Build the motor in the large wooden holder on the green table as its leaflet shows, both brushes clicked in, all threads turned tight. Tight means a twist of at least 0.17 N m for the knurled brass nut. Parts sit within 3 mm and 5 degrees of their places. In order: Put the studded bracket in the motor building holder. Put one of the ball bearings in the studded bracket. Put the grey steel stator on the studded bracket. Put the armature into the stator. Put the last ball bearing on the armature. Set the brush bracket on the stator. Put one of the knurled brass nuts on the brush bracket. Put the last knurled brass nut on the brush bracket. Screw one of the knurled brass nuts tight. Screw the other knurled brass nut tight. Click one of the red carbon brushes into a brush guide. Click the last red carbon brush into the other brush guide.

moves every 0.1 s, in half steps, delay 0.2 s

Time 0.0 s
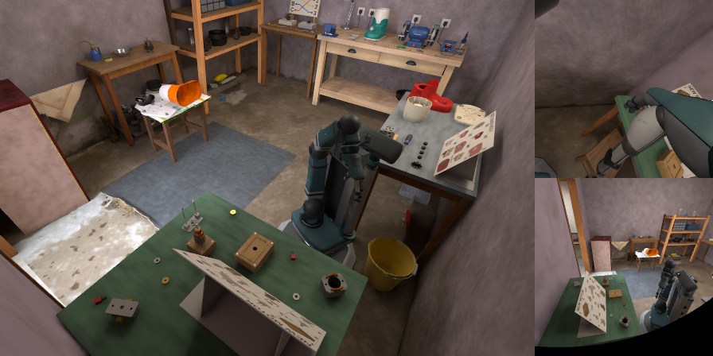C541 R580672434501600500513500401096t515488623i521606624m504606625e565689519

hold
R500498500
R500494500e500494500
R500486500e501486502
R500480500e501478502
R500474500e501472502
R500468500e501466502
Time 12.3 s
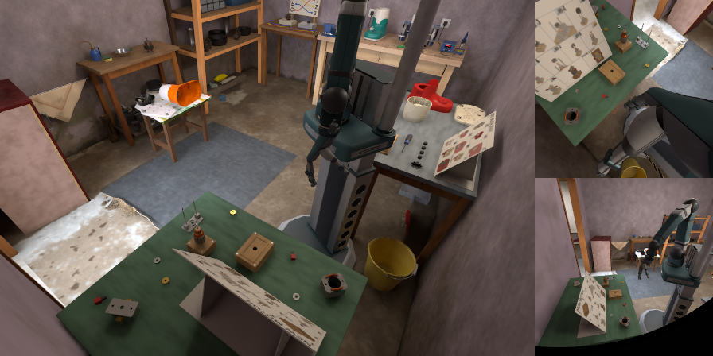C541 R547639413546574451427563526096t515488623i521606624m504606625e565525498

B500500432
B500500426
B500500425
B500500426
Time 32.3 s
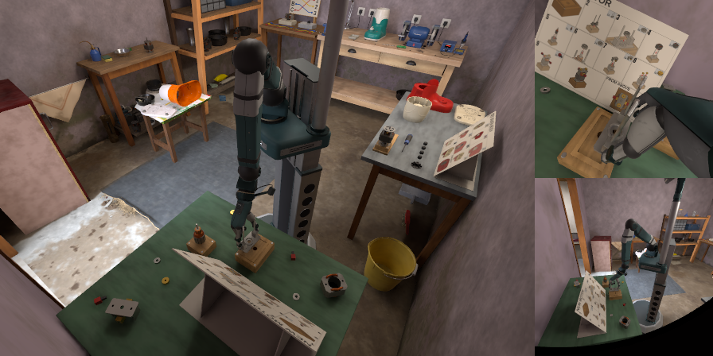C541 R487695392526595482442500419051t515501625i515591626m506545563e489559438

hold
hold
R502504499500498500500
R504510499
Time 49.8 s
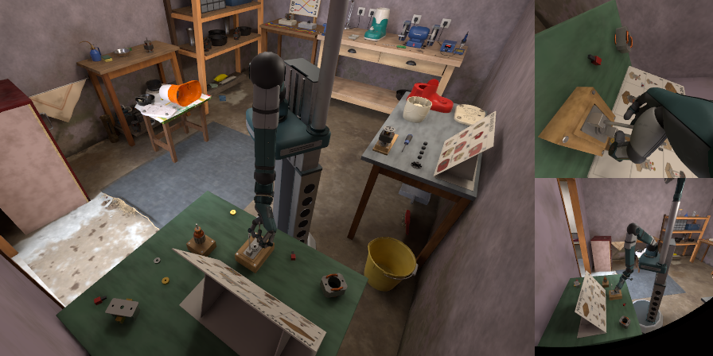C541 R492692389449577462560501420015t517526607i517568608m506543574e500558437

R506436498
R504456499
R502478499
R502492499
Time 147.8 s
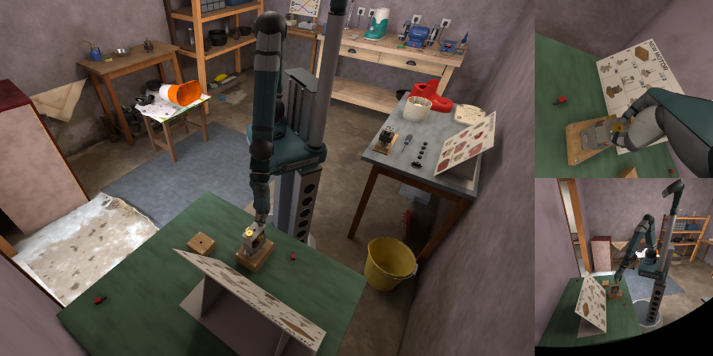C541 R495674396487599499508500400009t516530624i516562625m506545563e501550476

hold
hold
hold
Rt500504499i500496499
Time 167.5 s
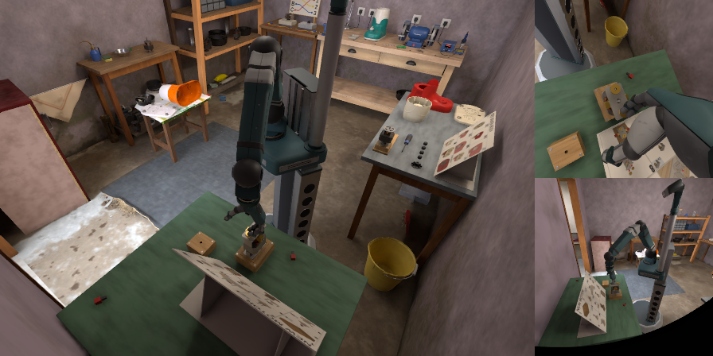C541 R480667386441580514578560481073t515502624i523589626m507591625e497561455

R513512517500620500500m500503501
R516510514502620499500i501511499
R517510510502620499500
R521512507502620499500i502512498
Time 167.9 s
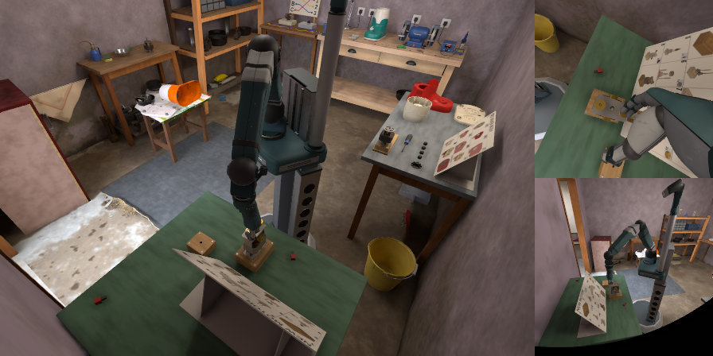C541 R485667391479580555528559425073t515502624i523589626m506591625e496560456

R521512501502618499500
R520512497504618499500i502513498m500503500
R519510493504616499500
R518510489504616499500i502514498m500504500
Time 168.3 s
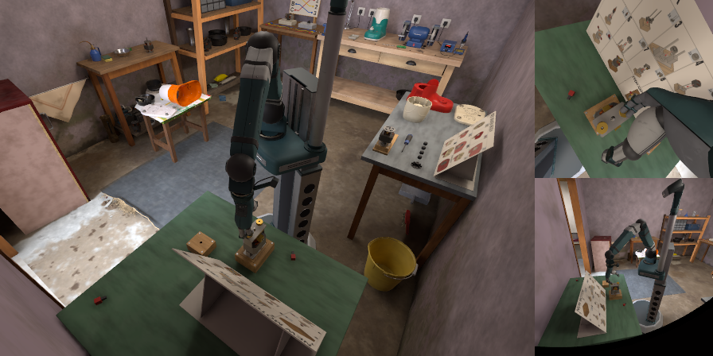C541 R490667391522581554470559425073t515502624i524589625m507591626e496559458

R514512484504616499500
R511512480504616499500
R507512479504614499500i502514497
R502512479502614499500i502514497m499503501
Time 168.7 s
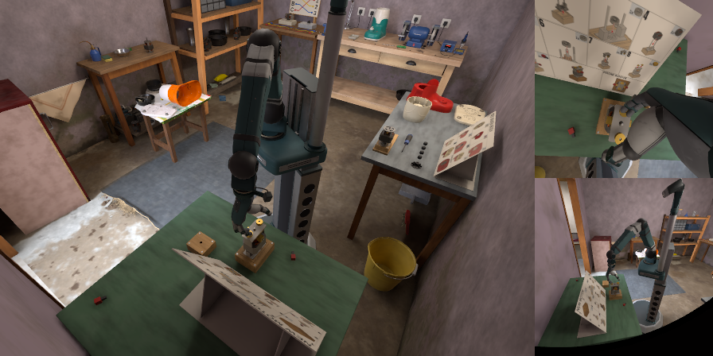C541 R494667386558580514423560479074t515502624i523590626m506592625e497557460

R497512480502614499500i502514497
R493512481502614499500i502514498
R489512482502614499500
R486512485502614499500i503514498
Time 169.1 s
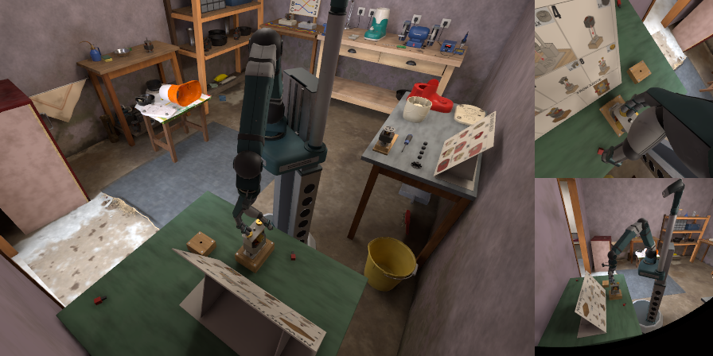C541 R494667381554580472428560535075t515502624i523591625m506592625e498557460

R483514490502616499500
R481512493500608500500m500502500
R487498497500570500500
R496486499500520500500
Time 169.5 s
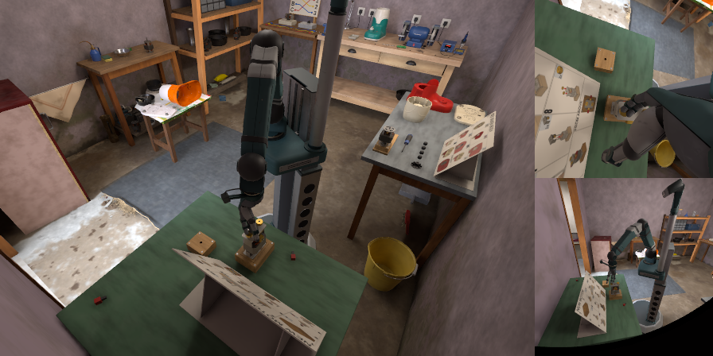C541 R489667377517580443477560577075t515502624i524591625m506592626e499558459

R507486502498460501500m500499500
R516494506498412501500i500501500
R517498510500392500500i498491502m500498500
R516500512500388500500i498488502
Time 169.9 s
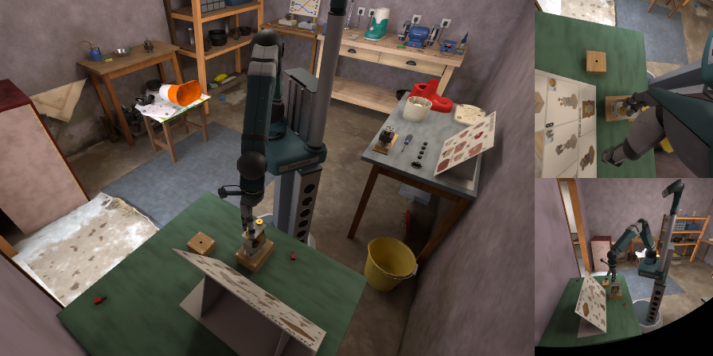C541 R490665377523580445469560574082t515502624i526604623m506593626e499557460

R512500515500386500500
R512500520500386500500
R506500521500388500500
R501500520500388500500
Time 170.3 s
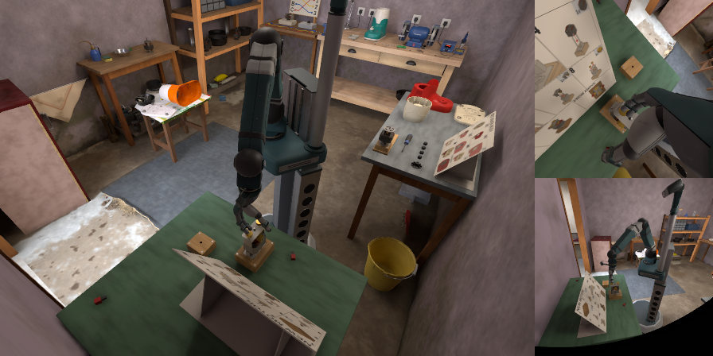C541 R494665381554580474428560535076t515502624i524593625m506592626e498557461

R498500521500388500500
R495500520500388500500
R491500519500386500500
R486500516500386500500
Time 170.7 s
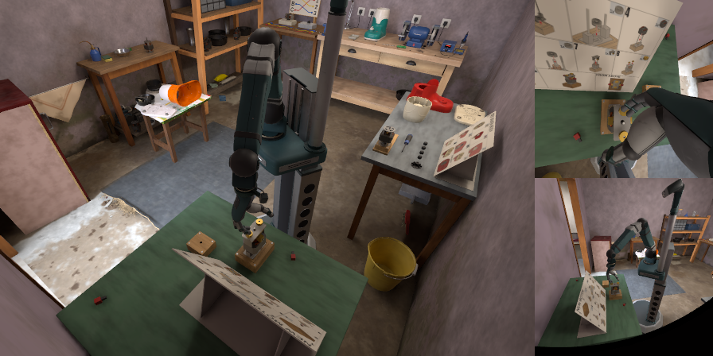C541 R494665387556580522425560472076t515502624i524592625m506592626e497557461

R483500513500386500500
R480500510500386500500
R479500506500384500500
R478500502500382500500
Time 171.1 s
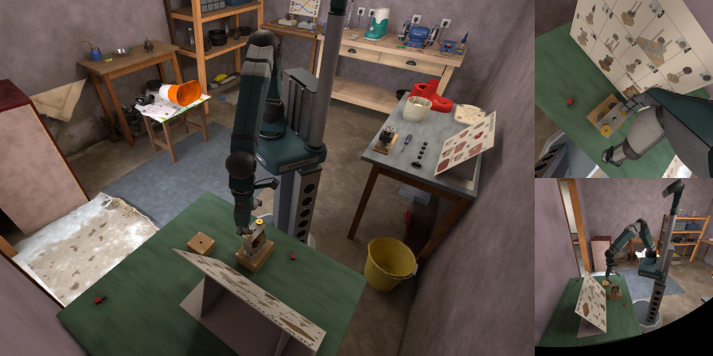C541 R490665392522580556470560426076t515502624i524592625m506592626e496558459

R478500496500382500500
R479500491500382500500
R482500488500382500500
R486500485500380500500
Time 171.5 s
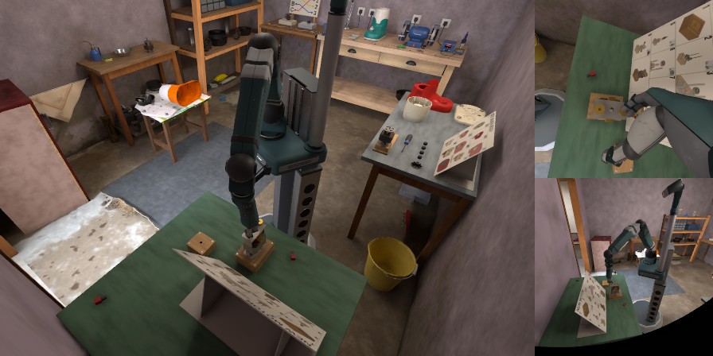C541 R484665391472580553537560429076t515502624i524592625m506592626e496559457

R489500482500380500500
R492500479500380500500
R498500478500382500500
R504500478500382500500
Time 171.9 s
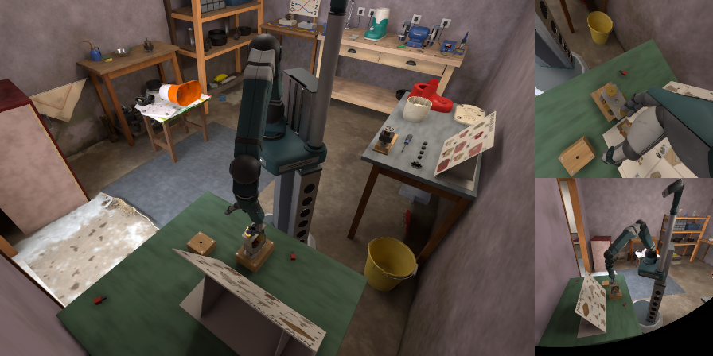C541 R479665386441580513578560482076t515502624i524592625m506592626e497560456

R509500479500382500500
R511500480500382500500
R515504486500382500500
R516508489500390500500
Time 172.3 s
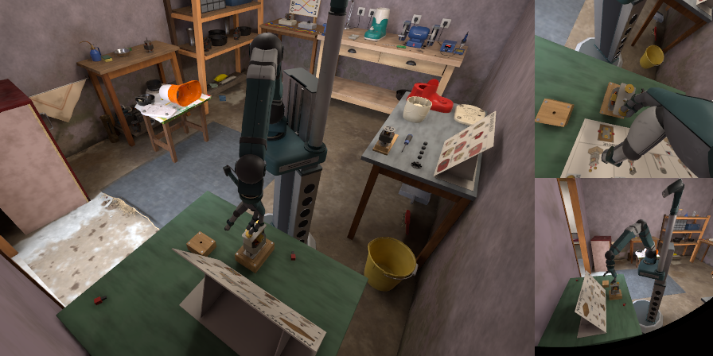C541 R481665380452580464564560547076t515502624i524592625m506592626e498559457

R511504493500430500500
R505500496500472500500
hold
hold
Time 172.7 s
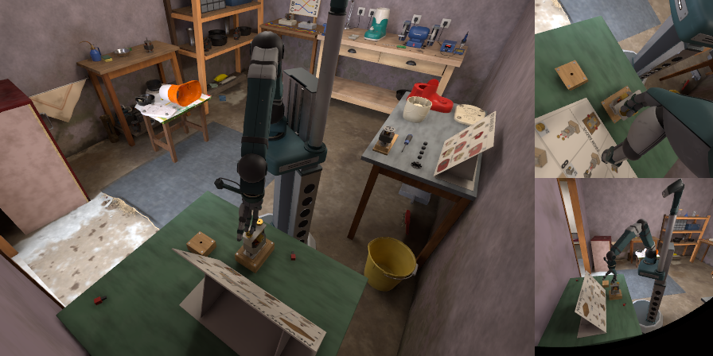C541 R485666377482580443524560576076t515502624i524592625m506592626e499559458

R500512500
R499520502500510500500
R491518506500548500500
R484512509500590500500m500501500
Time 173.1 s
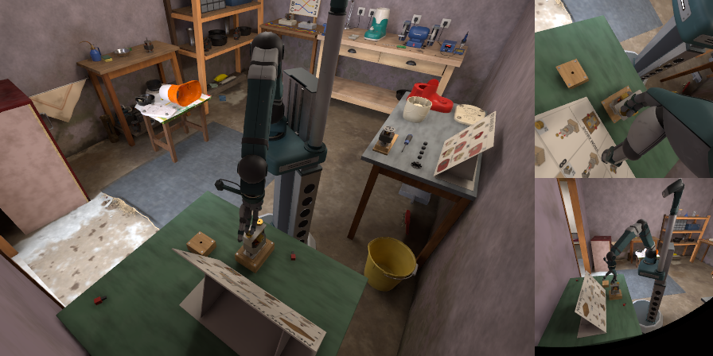C541 R485667377482580443524560576075t515502624i524591625m506592626e499559457

R482510511500614500500i500503500
R483510513500620500500i500504500m501504500
R486508518498620501500i500505500m501505500
R489508520498620501500i500506500
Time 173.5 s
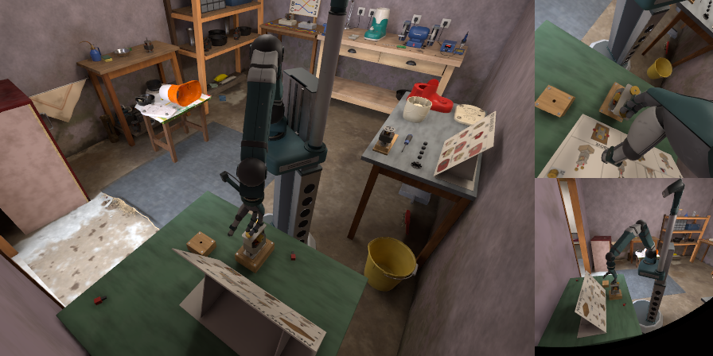C541 R481668381448580471569560540072t515502624i524588626m506589625e498560455

R496510522498622501500m501505501
R500510523500622500500i500507499m501505501
R506510521500622500500
R510510520500622500500i500508499
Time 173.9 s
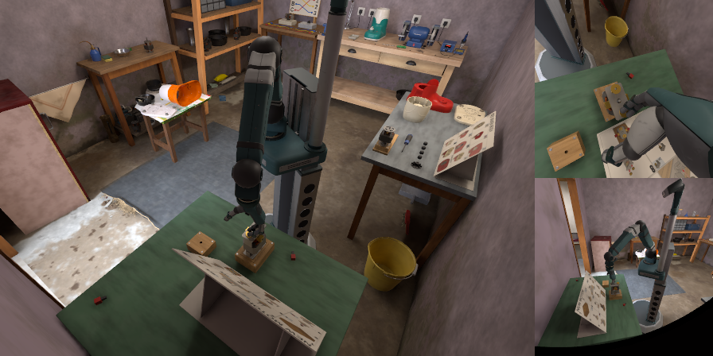C541 R480668386441580514578560481073t515502624i524589626m506590625e497561455

R513510517500620500500m501506501
R516510514502620499500i500509499
R519510509502620499500
R521510507502620499500i500510499m501506501
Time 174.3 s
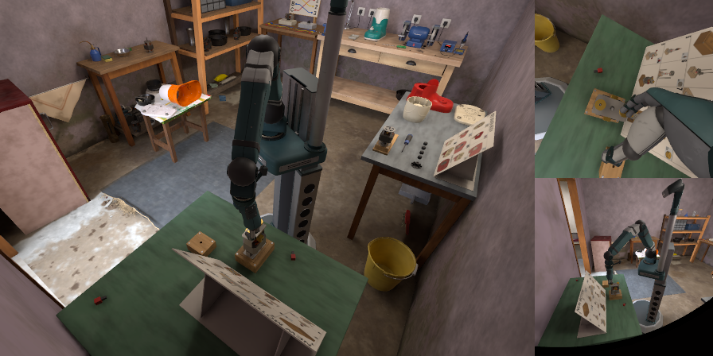C541 R484668391473580553536560428073t515502624i524589626m506591625e496560455

R521510501502618499500i500510498
R522512496504618499500i500510498m501506501
R518512491504618499500i500510498
R517512487504618499500i500510499m501507501
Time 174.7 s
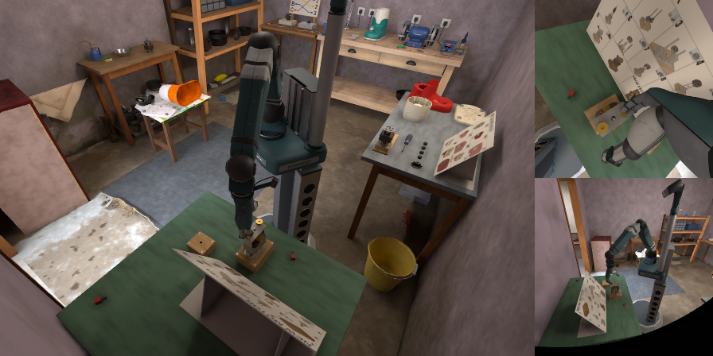C541 R491668391528581552463559428074t515502624i524590625m506591625e496558458

R514512484504614499500i500511499
R512512482504614499500m501508500
R507512479502614499500i500511498
R502514479502614499500
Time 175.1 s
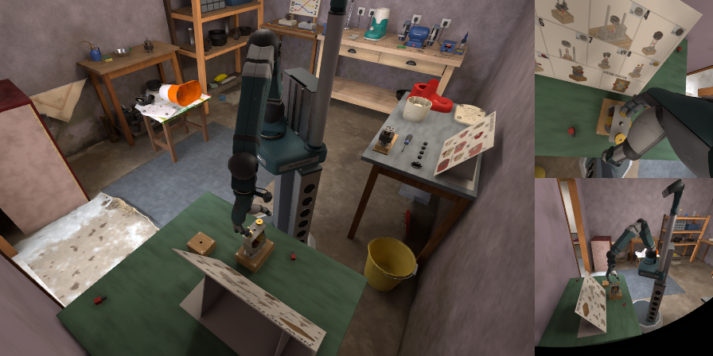C541 R494667387556580520425560471074t515502624i523591626m506591626e496558460

R497514480502614499500
R493514481502614499500i501511498
R489514482502614499500
R488514485502614499500
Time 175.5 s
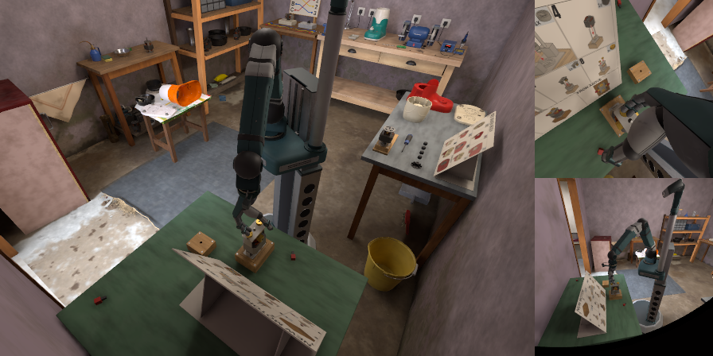C541 R494667381554580472428560535075t515502624i523591625m506592625e498557460

R482514488502616499500
R481512493500608500500
R489498497500570500500i500512498
R496486499500522500500
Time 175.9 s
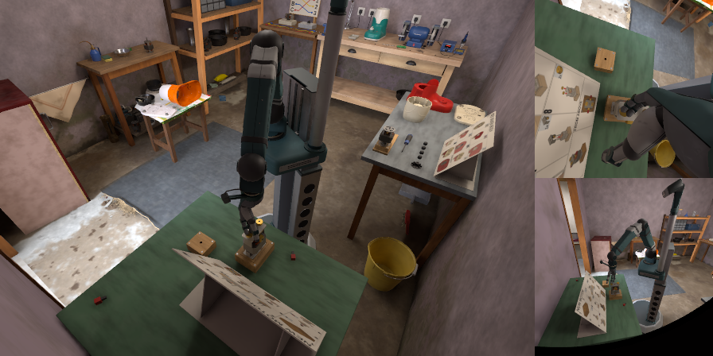C541 R489667377517580443477560577075t515502624i524591625m507592625e499558459

R507486502498460501500
R514492507498412501500i500499501m500497500
R517498510500392500500i500492502m499494500
R516500512500388500500i500490502
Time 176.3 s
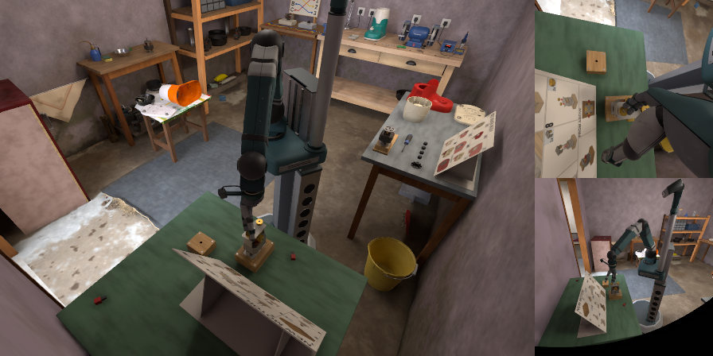C541 R490665377523580445469560574083t515502624i524602624m507598625e499557460

R514500515500386500500
R512500520500388500500
R506500521500388500500
R501500520500388500500
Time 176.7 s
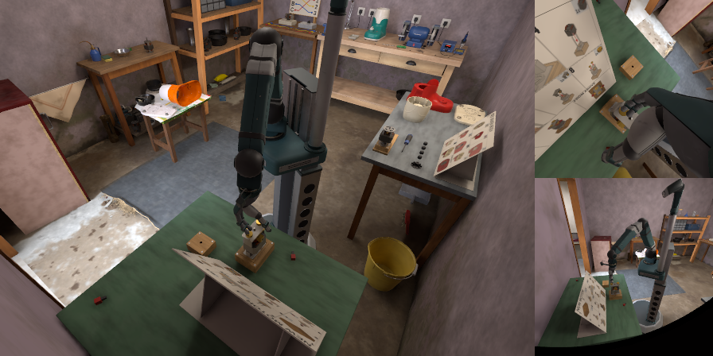C541 R494665381554580474428560535076t515502624i524593625m506593625e498557461

R498500521500386500500
R493500521500386500500
R489500520500386500500
R486500516500386500500
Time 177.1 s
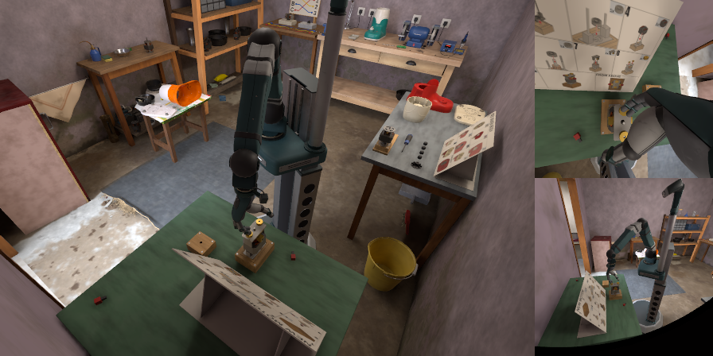C541 R494665388554580527429560464076t515502624i524592626m506592625e497557460

R485500512500386500500
R482500509500386500500
R479502506500384500500
R478502502500382500500
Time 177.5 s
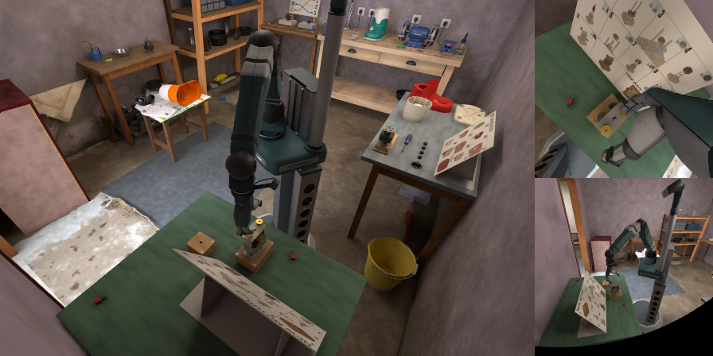C541 R490665392522580556470560426076t515502624i524592626m506592625e496558459

R478500496500382500500
R479500491500382500500
R482500488500382500500
R486500485500380500500
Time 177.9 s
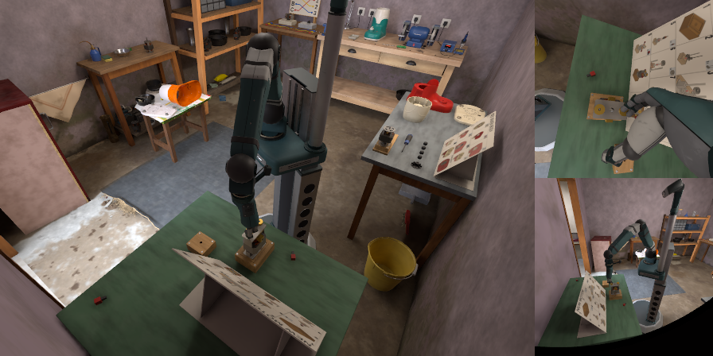C541 R483665391467580550544560433076t515502624i524592626m506592625e496560457

R489500482500380500500
R492500479500380500500
R498500478500382500500
R502500479500380500500
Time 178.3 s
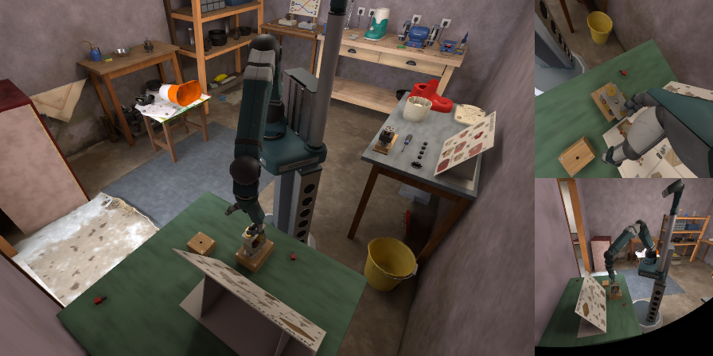C541 R479665385440580507579560490076t515502624i524592626m506592625e497560456

R509500479500382500500
R511500480500382500500
R515502486500382500500
R516506489500390500500
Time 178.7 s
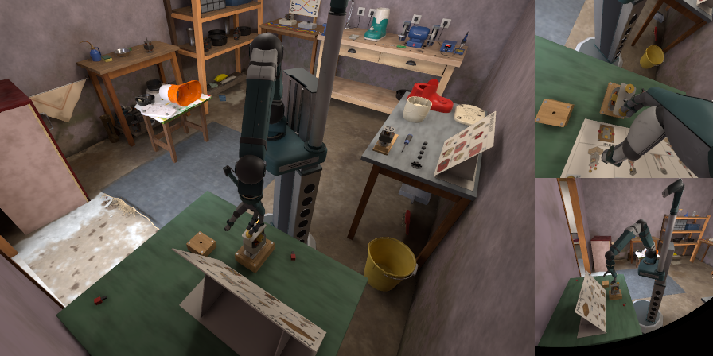C541 R481665380451580464564560547076t515502624i524592626m506592625e498559457

R512506492500430500500
R505502496500474500500
hold
hold
